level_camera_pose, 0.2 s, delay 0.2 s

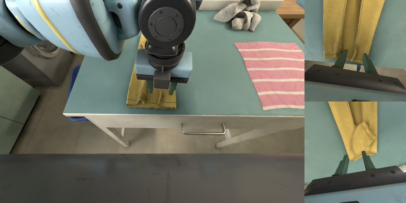R 62 241 417, -16 98 12, -98 -17 8, 40. L 25 294 196, 2 100 6, 99 -1 -11, 46. Base. Head 0 62. Camera 1134, 0 88 47, 100 0 0
R515560354484598512402483508040 L506573299502600506599499489046 B500500500 E500500

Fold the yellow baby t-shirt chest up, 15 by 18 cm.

L504573298492600503599508489083
